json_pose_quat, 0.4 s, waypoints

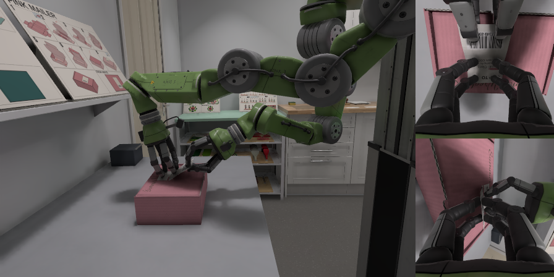R 502 -17 977, 86 10 -50, 50 2 87, 0, tips 19 -11 145, 18 1 143, -18 3 143, -18 -9 145. L 566 -17 960, -26 -1 -97, -3 100 0, 23, tips 19 20 146, 18 -19 147, -18 -20 146, -18 21 147. Base. Camera 376 718 1215, 9 -97 -22, -100 -8 -4
{"right": {"position": [0.502, -0.017, 0.977], "rotation": [0.325, 0.588, 0.635, 0.382], "gripper": 0.000, "thumb": [0.019, -0.011, 0.145], "index": [0.018, 0.001, 0.143], "middle": [-0.018, 0.003, 0.143], "ring": [-0.018, -0.009, 0.145]}, "left": {"position": [0.566, -0.017, 0.960], "rotation": [0.131, 0.015, -0.991, 0.003], "gripper": 0.023, "thumb": [0.019, 0.020, 0.146], "index": [0.018, -0.019, 0.147], "middle": [-0.018, -0.020, 0.146], "ring": [-0.018, 0.021, 0.147]}, "base": [0.000, 0.000, 0.000]}

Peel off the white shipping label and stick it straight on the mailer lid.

{"right": {"position": [0.505, -0.017, 0.977], "thumb": [0.018, -0.008, 0.143], "index": [0.019, -0.006, 0.139], "middle": [-0.017, -0.003, 0.141], "ring": [-0.017, -0.003, 0.143]}, "left": {"position": [0.565, -0.015, 0.951], "rotation": [0.134, 0.015, -0.991, 0.002], "gripper": 0.024, "thumb": [0.019, 0.021, 0.147], "index": [0.018, -0.020, 0.147], "middle": [-0.018, -0.021, 0.146], "ring": [-0.018, 0.020, 0.146]}}
